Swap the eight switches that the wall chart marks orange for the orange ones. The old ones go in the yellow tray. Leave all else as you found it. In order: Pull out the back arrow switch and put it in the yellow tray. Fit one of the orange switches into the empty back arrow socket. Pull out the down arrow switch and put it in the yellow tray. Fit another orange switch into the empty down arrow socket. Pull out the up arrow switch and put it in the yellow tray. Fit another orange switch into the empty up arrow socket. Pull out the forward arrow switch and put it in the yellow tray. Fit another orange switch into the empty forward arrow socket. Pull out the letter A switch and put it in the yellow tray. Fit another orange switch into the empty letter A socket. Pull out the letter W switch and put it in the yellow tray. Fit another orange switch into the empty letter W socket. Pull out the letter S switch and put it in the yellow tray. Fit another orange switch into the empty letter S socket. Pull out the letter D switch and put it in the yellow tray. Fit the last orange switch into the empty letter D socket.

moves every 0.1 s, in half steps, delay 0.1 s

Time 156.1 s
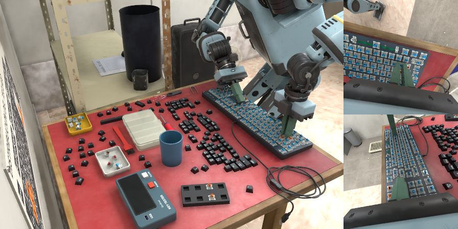C532 R562642495532566432412494453000e536617607 L587641442497600497547499412006e640530451

L500498498
L500494498
L500492498e508498508
L500486498
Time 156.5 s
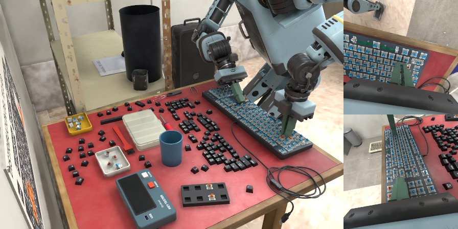C532 R562642495532566432412494453000e536617607 L587641442497600497547499412006e640530451

L500486498
L500490498
hold
hold
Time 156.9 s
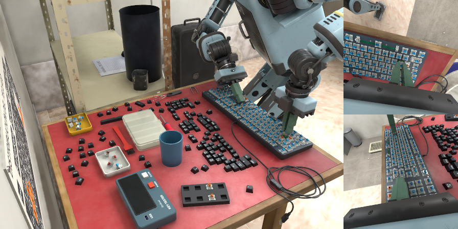C532 R562642495532566432412494453000e536617607 L587638442497600497547499412006e642528453

hold
L498490498
L494476498
L478470501500500502500
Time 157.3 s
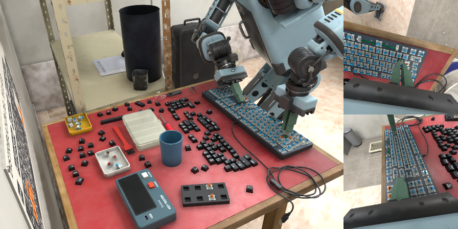C532 R562642495532566432412494453000e536617607 L587636442497600497547499412006e642527453

L454472506498500504500e498504496
L424482509496502506500e481524475
L400492512496502508500e460540454
L389500515496500510500e444546444
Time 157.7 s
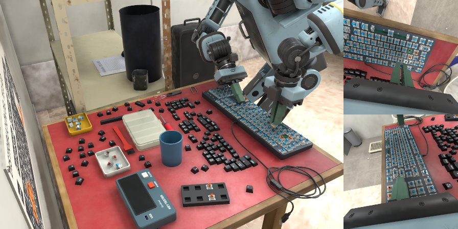C532 R562642495532566432412494453000e536617607 L574631444493600495546499411006e640528452

L389502515494500510500e438550447
L389502515494500510500
L389500515494502510500
L389502515495502512500
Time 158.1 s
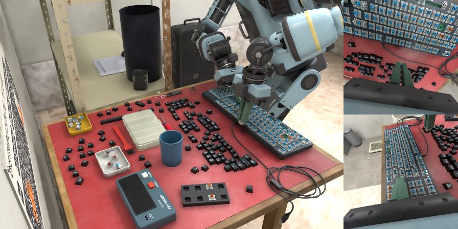C532 R562642495532566432412494453000e536617607 L549630448485599491546499411006e626539440

L389502515495500512500
L389502515494500510500
L389502515494500510500
L389502515495502512500
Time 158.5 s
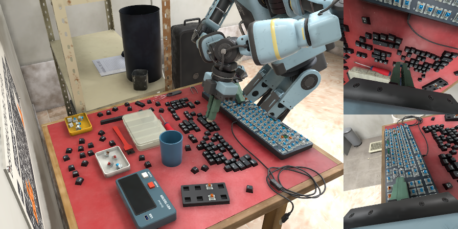C532 R562642495532566432412494453000e536617607 L525631452477597487546499411006e607549432

L388502513495502512500
L388502513494500510500
L389502515494500510500e404534508
L389500515495502512500e409526514
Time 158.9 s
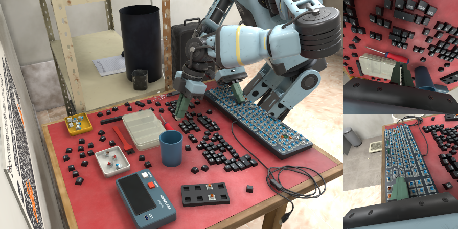C532 R562642495532566432412494453000e536617607 L501631455469594484546500411006e586558431

L389500515495502512500
L389504515494500510500
L387502515494500510500
L389500517495500512500
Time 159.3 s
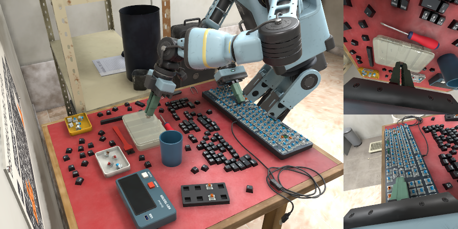C532 R562642495532566432412494453000e536617607 L476631459462590480546499411006e566564435

L389502515495500512500e420516540
L389504515495502512500e420512546
L387504515495502512500e422514551
L387508515495500512500
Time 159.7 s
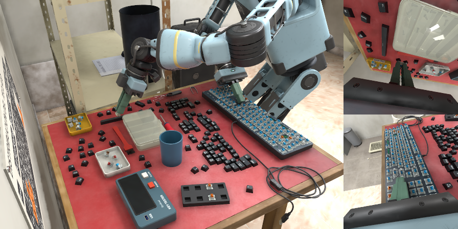C532 R562642495532566432412494453000e536617607 L452631463454586477545500411006e548568444

L388514513494500510500
L392516513494502510500
L398518512494502510500
L420518509496500508500
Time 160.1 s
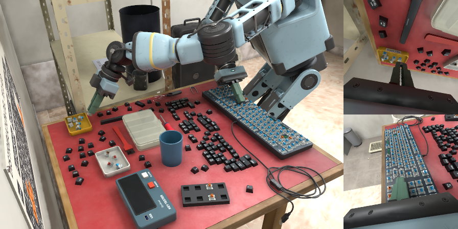C532 R562642495532566432412494453000e536617607 L431633467449582474545500411006e531573459

L448514504498500506500
L474508499498500504500
hold
hold
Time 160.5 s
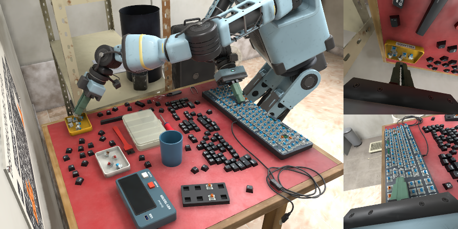C532 R562642495532566432412494453000e536617607 L418635469445579472545500411006e523575471

hold
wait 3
L498504496
hold
hold
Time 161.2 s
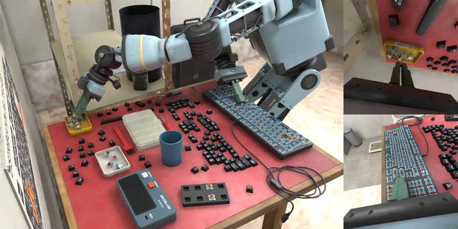C532 R562642495532566432412494453000e536617607 L418635468445579472545500411006e523575471

hold
L510506490504500494500
L519510479507500488500e503490488
L525520471509500486500
L527528471509500484500
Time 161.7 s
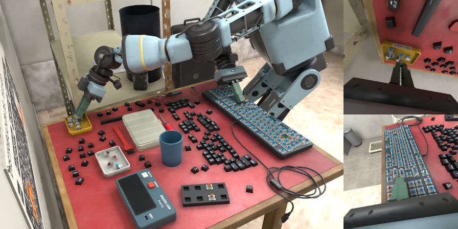C532 R562642495532566432412494453000e536617607 L420636467448581474545500411006e523574470

L517534481
L506532492502500496510
L500522498500500500504
hold
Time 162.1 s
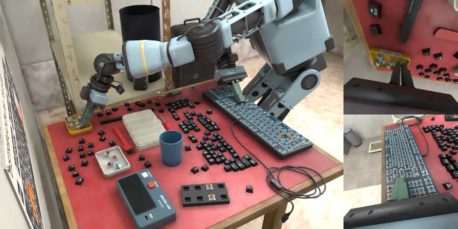C532 R562642495532566432412494453000e536617607 L424642463455587478545501411006e524576470

hold
hold
hold
hold
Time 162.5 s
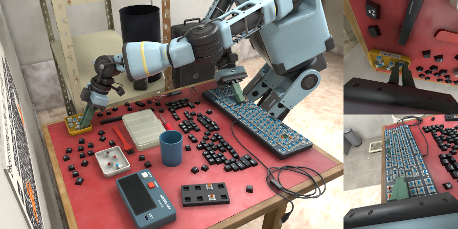C532 R562642495532566432412494453000e536617607 L424643463455586478545501411010e524577470

hold
L500488498
L502474496500500498500
L511462487500502496500
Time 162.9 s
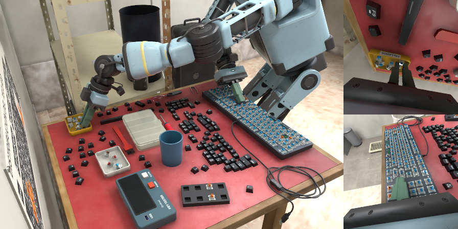C532 R562642495532566432412494453000e536617607 L424642463455586478545500411010e524576470

L525458479502504494500
L546454464502506490500
L564452453501506488500
L574456445503506488500e559466431
